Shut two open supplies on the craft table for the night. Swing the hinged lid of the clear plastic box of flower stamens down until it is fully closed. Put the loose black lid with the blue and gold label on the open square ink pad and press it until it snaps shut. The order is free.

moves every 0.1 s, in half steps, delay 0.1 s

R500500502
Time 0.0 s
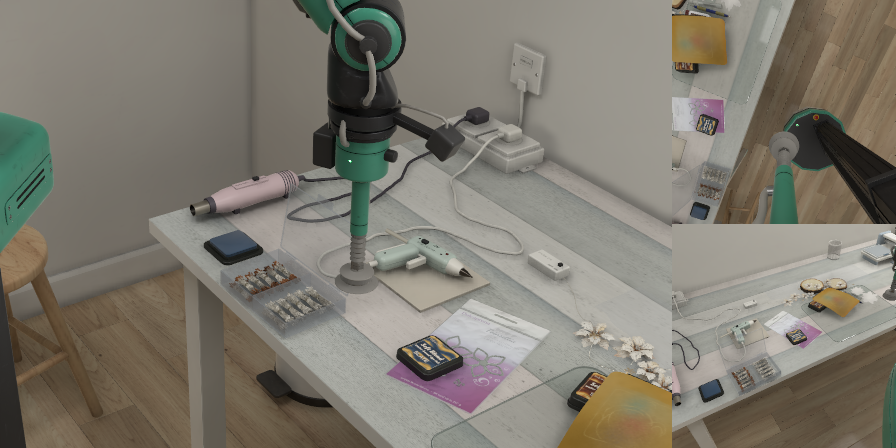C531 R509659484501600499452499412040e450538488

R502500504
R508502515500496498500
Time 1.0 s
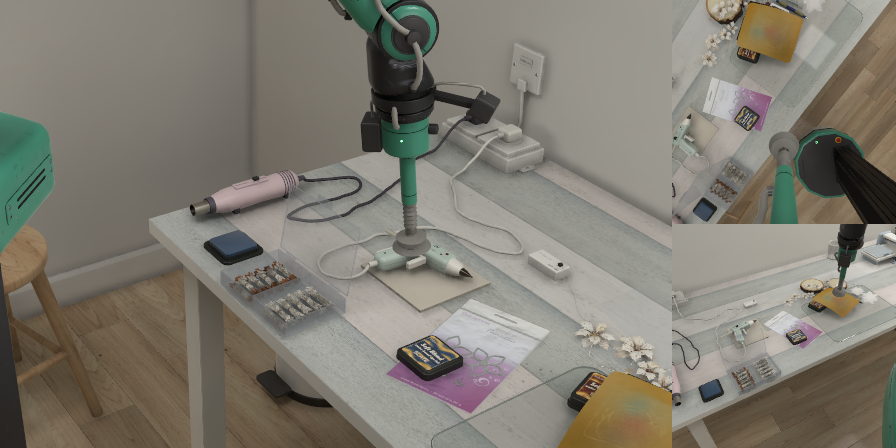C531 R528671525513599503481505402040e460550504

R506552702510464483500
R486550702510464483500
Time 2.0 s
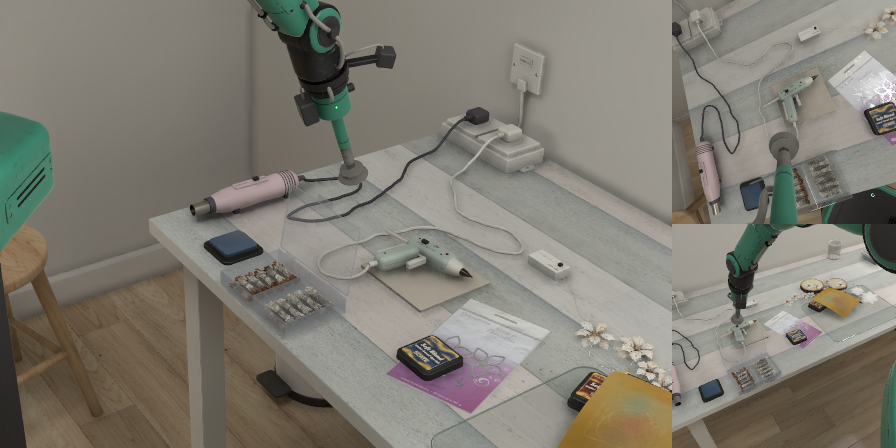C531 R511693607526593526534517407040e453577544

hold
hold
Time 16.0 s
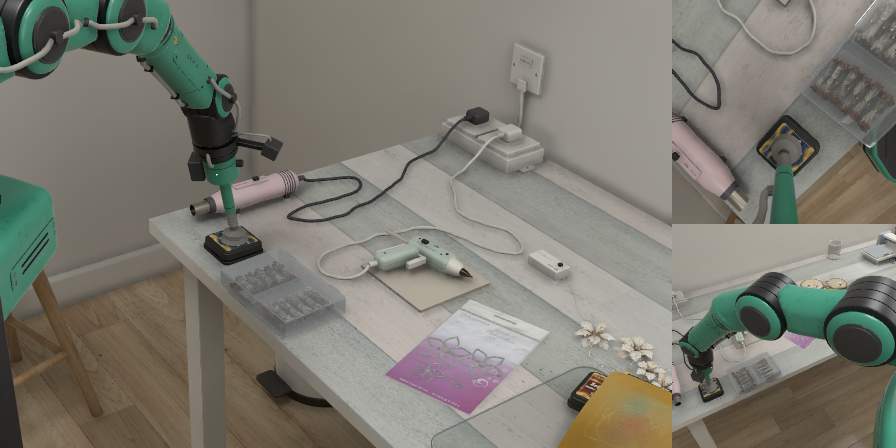C531 R467734626514598514485516402000e433617561

R502518500
R502524500
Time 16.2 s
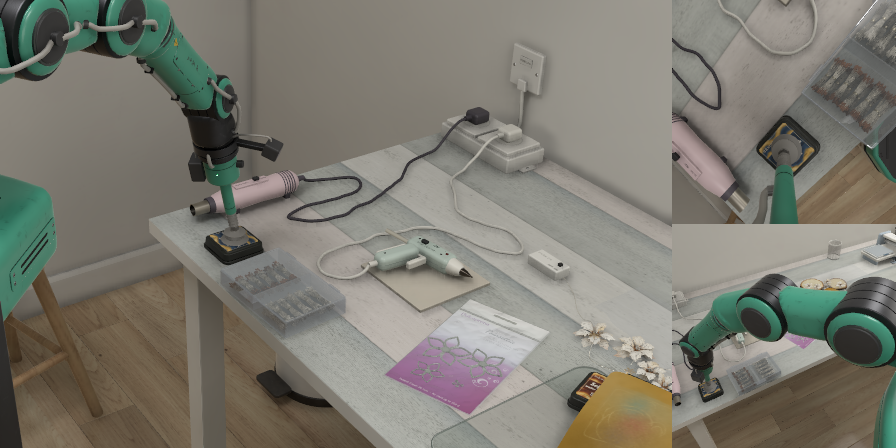C531 R467734626514598515485517403000e433618561

hold
hold
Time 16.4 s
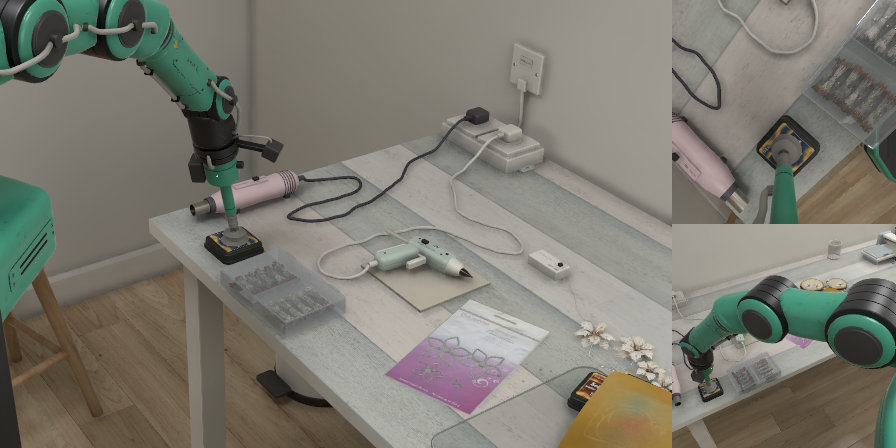C531 R467735626514598515485517403000e433618561

R502510498
R500498498
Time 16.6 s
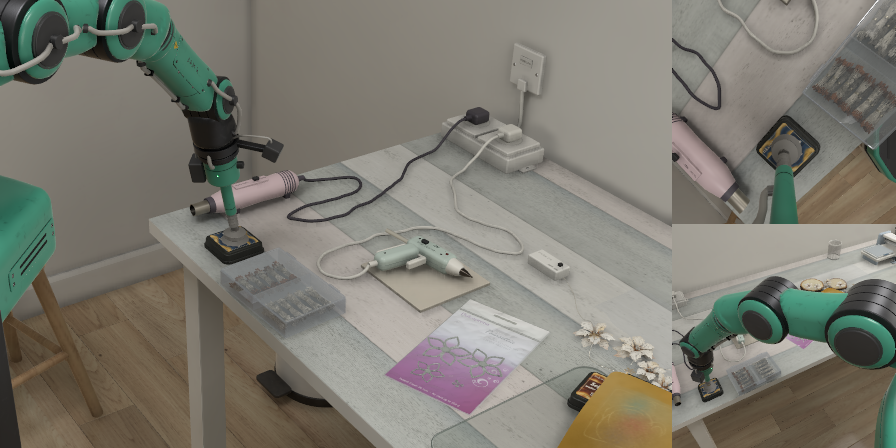C531 R467735626514598515485517403000e433619561

R500488498
R502482500
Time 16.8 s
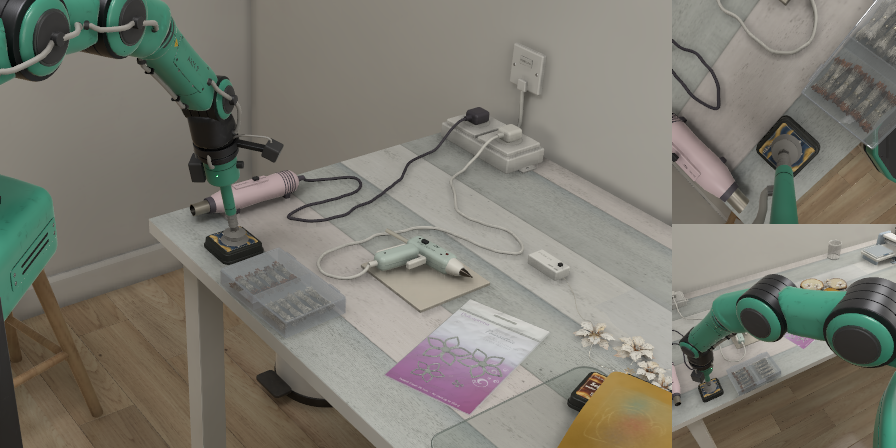C531 R467734626514598514485516402000e433618561

R504486500
hold
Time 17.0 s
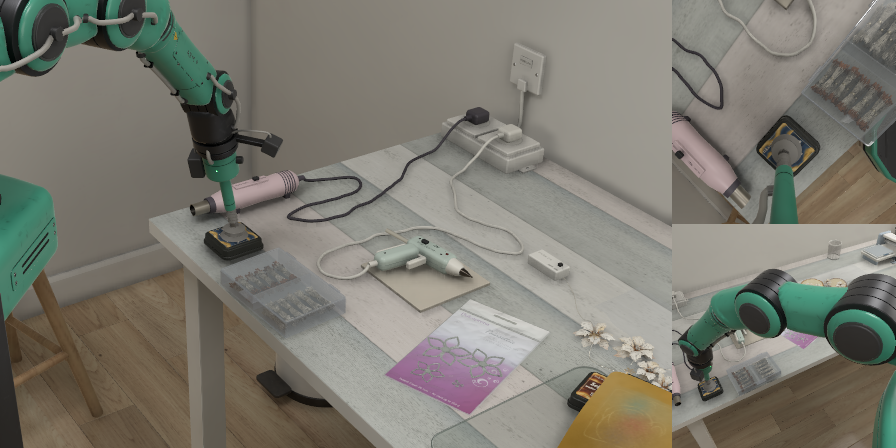C531 R467732626514598515485517402000e433615561

R502502502
hold
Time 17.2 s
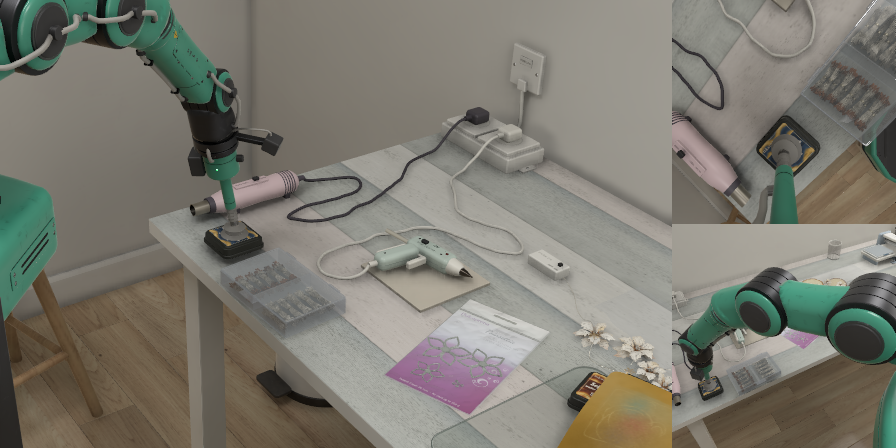C531 R467732626514598514485516402000e433615561

hold
hold
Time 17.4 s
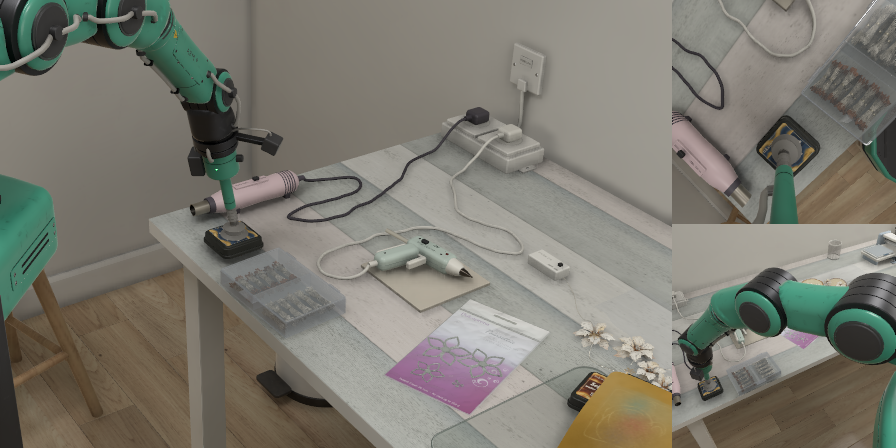C531 R467732626514598514485516402000e433615561

R504510502
R504518502
R502518502
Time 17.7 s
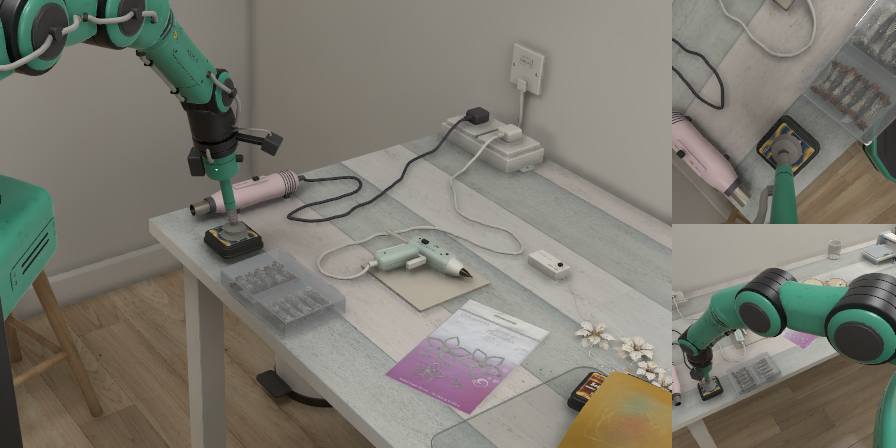C531 R467732626514598514485516402000e433615561

R504508504502502500530
hold
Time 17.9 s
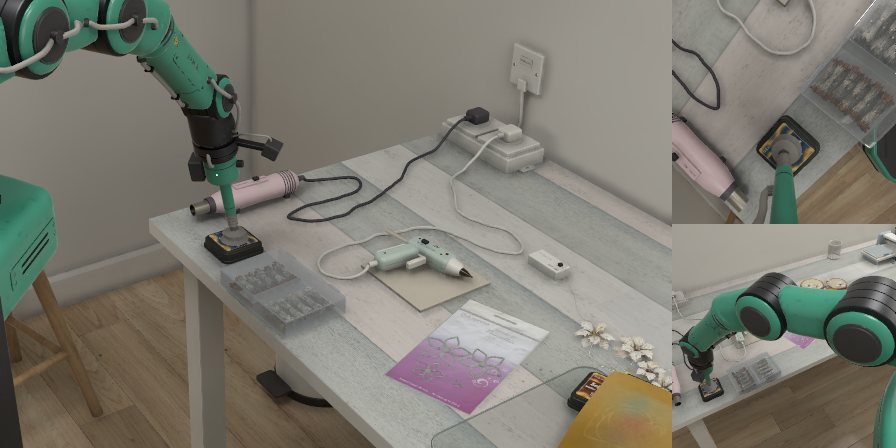C531 R467734626514598514485516402000e433617561

hold
hold
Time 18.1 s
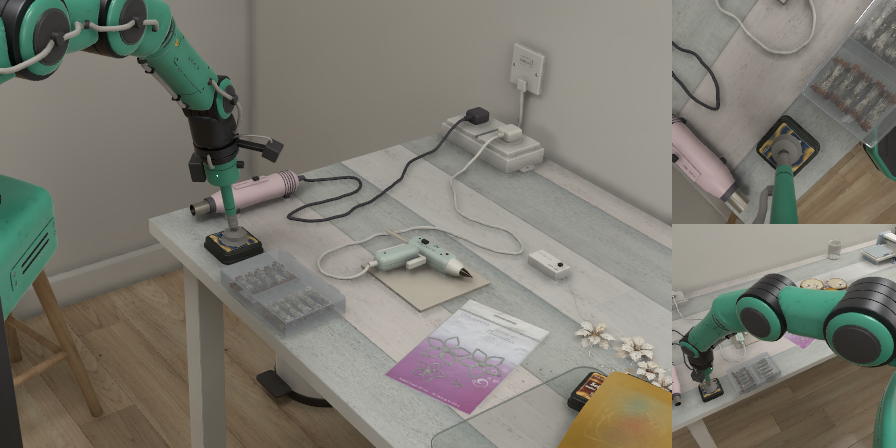C531 R467735626513598514484516403040e433617561

R498496496
R495476493
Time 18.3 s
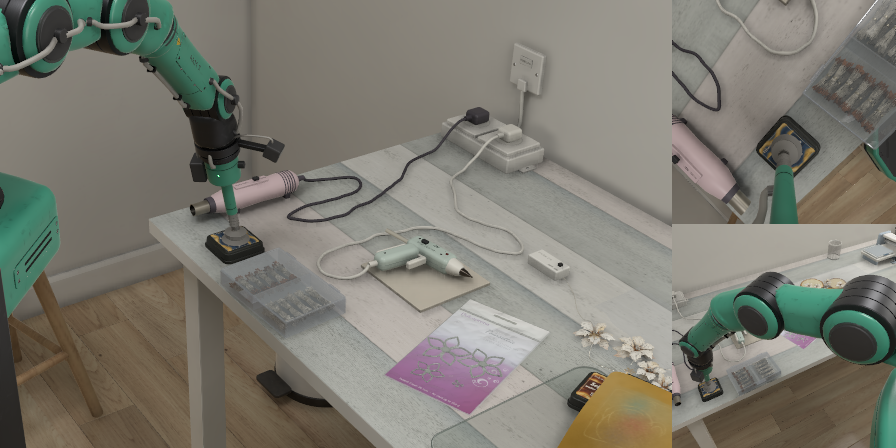C531 R467735627514598514484517403040e433616561

R493454489
R490434481508498499500
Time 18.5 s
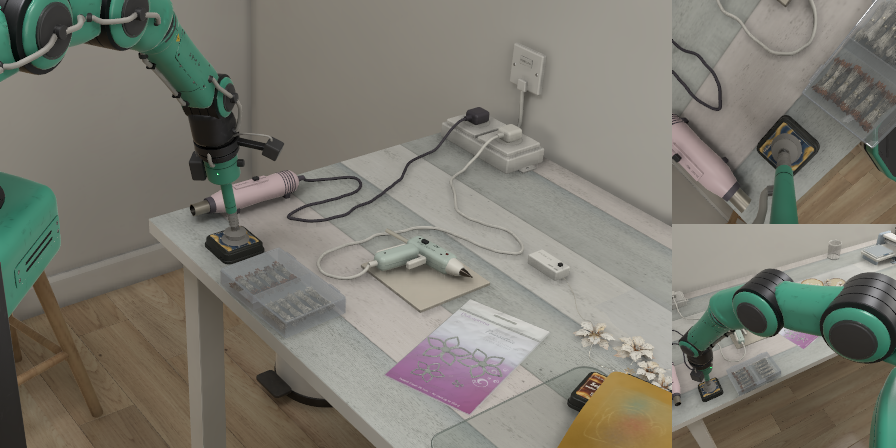C531 R467733626514598515484517403040e433614561

R487422470514498498500
R484418460521500494500
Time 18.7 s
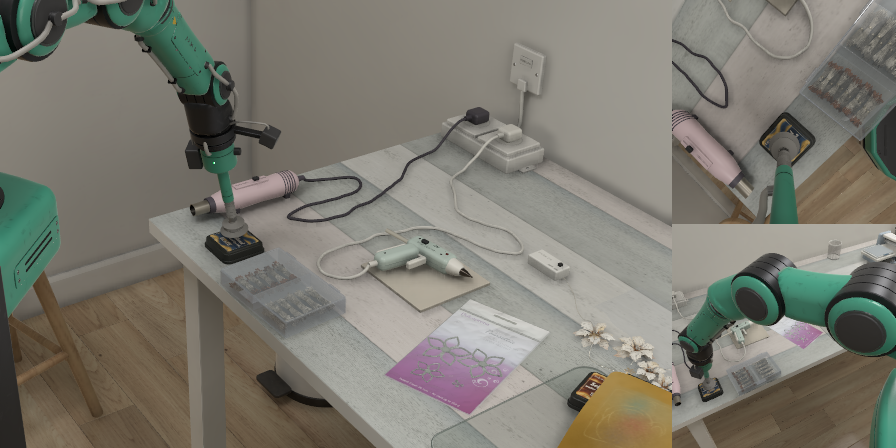C531 R466726625514597517485519403040e433605559

R481418456527500495500
R482432460525498497500
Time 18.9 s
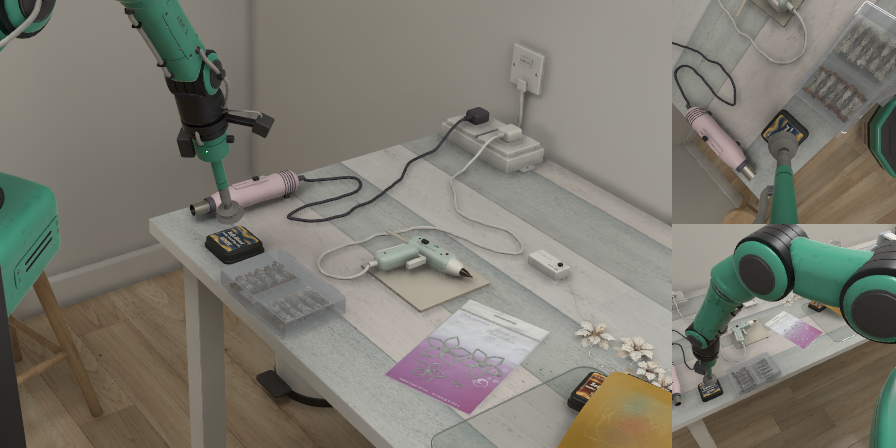C531 R464718621516595525486527405040e431592555

R487448470519498496500
R494472483
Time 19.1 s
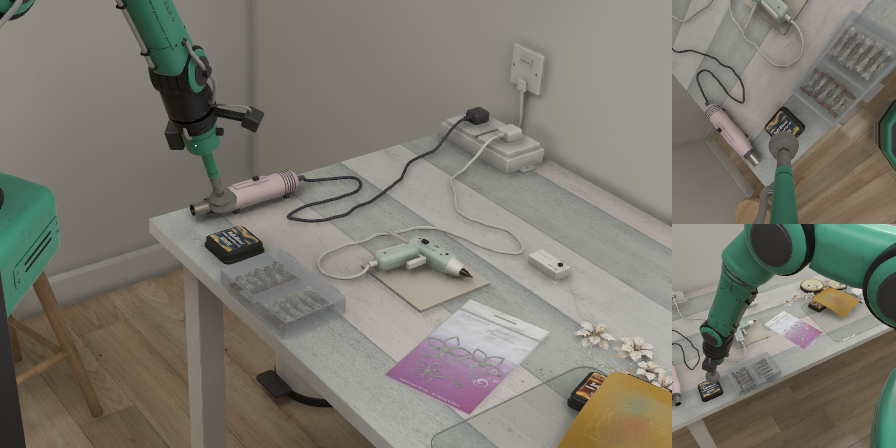C531 R462710616517592535487537408040e430582550

R499490494502500500500
hold
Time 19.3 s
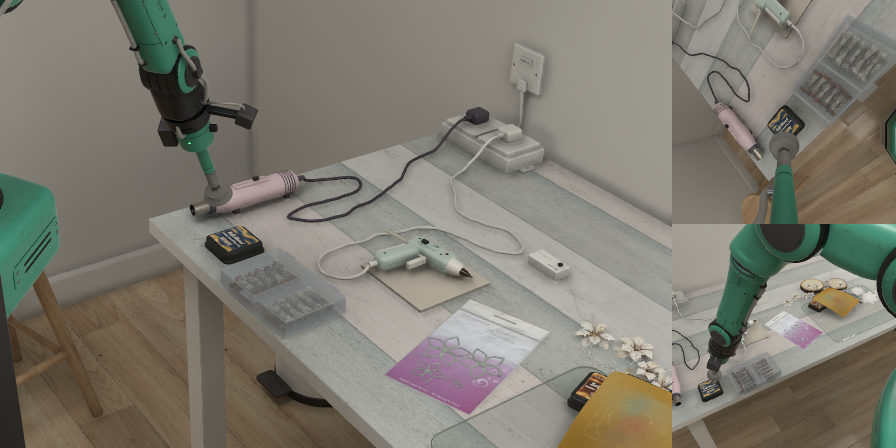C531 R461706614518591538488541410040e429579548

hold
hold
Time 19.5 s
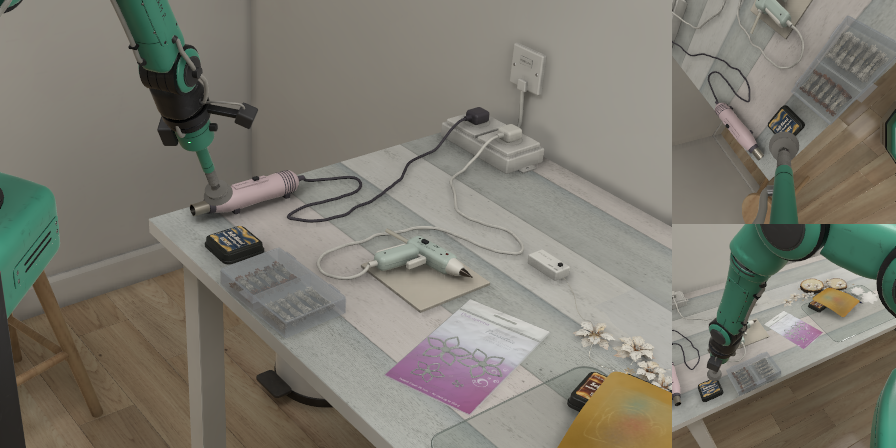C531 R461706614518591538487541410040e430578548

hold
R500496498
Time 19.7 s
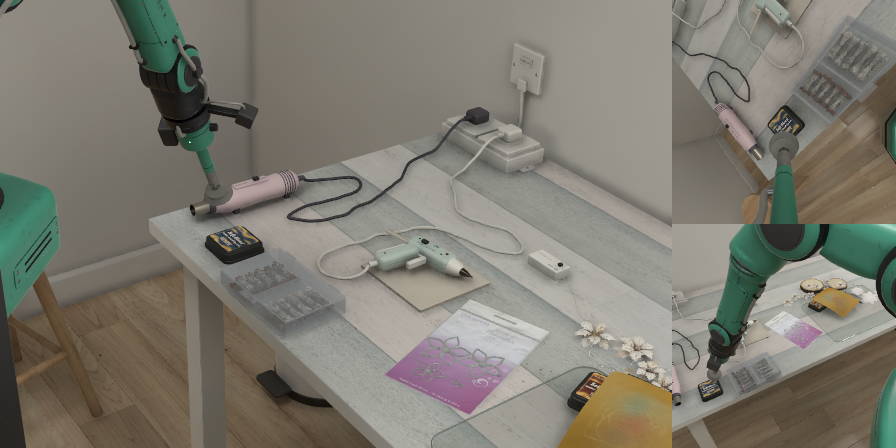C531 R461706614518591538487541409040e430578548

R498494496
R499494494
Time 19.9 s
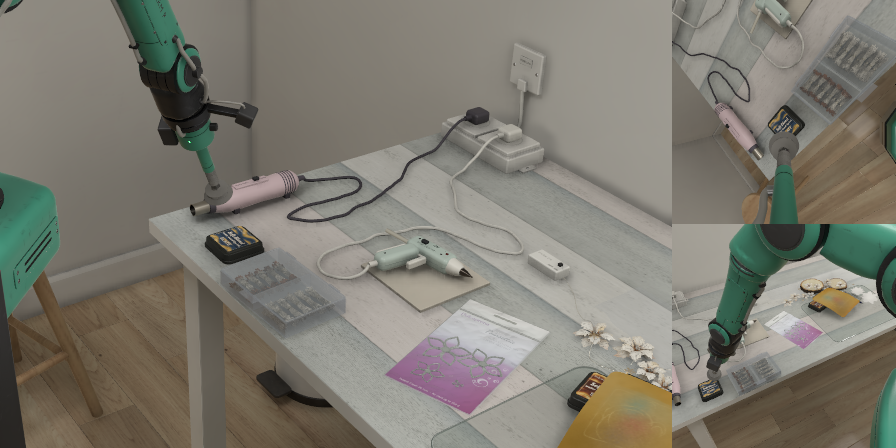C531 R461706614518591538487541409040e430578548

hold
hold
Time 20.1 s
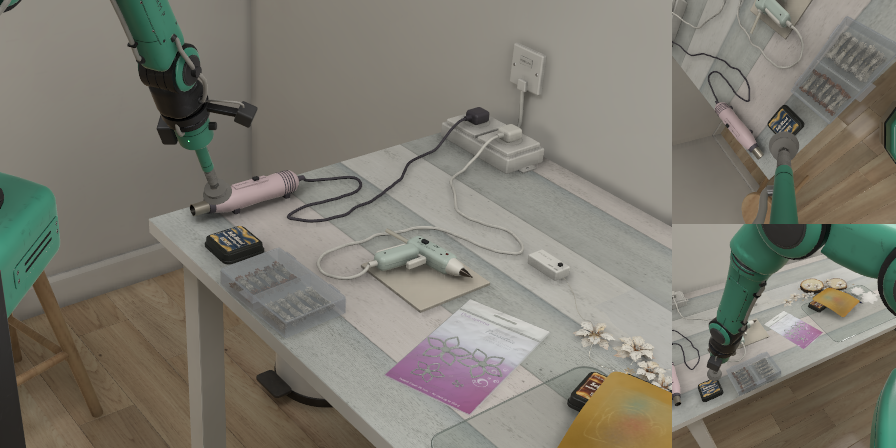C531 R461706613518591538487541409040e429578547

hold
hold
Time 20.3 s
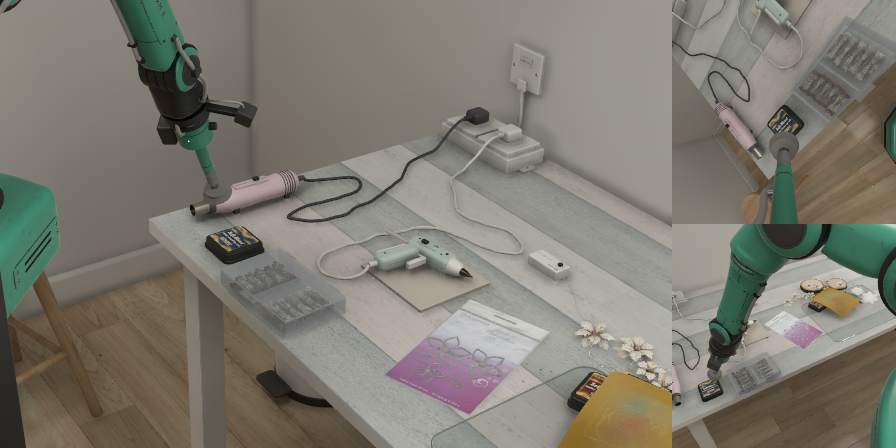C531 R461706613518591538487541409040e429578547

hold
hold
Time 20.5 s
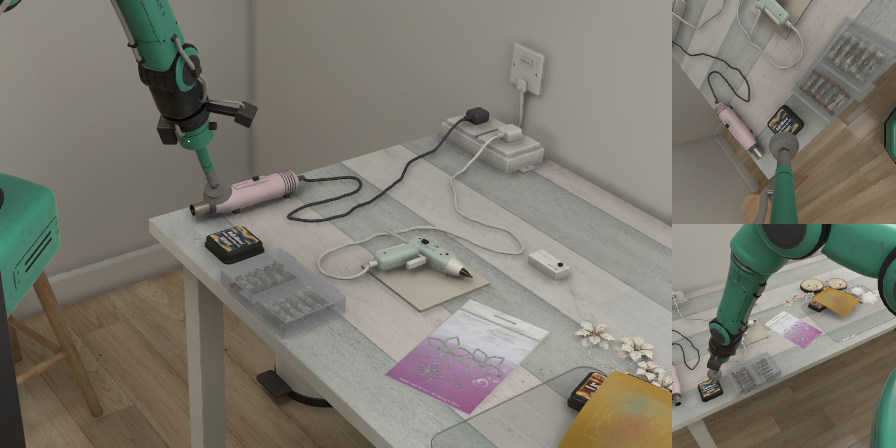C531 R461706614518591538487540409040e429578547

hold
hold
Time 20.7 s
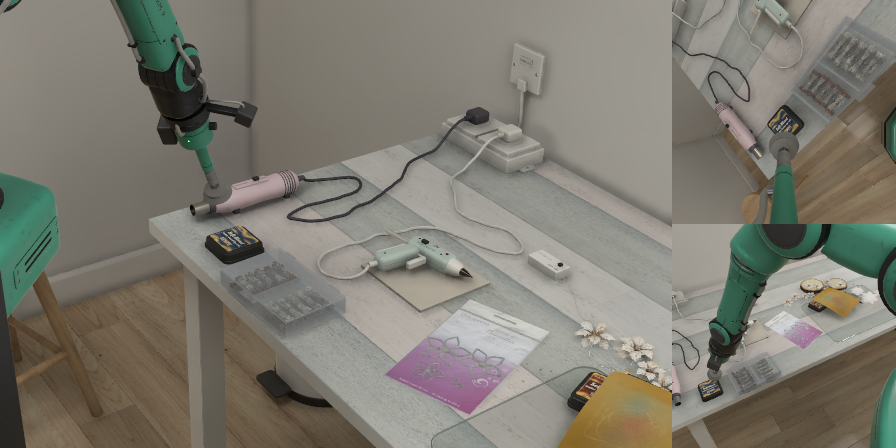C531 R461706614518591538487540409040e429578547

hold
hold
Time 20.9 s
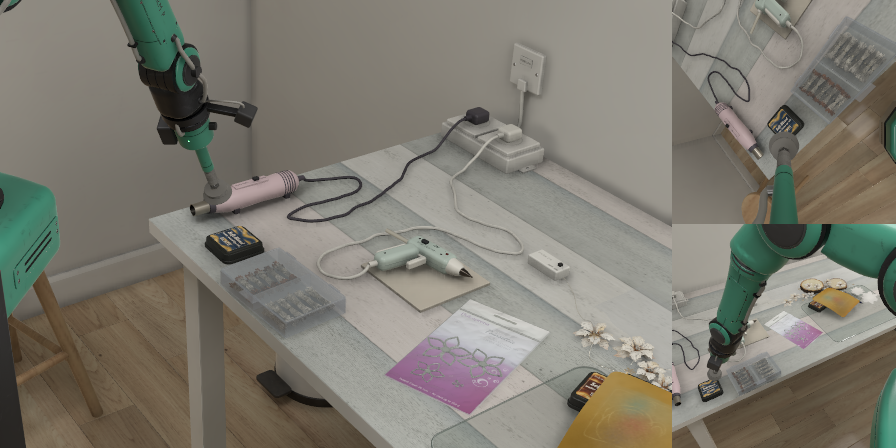C531 R461706614518591538487540409040e429578547

done
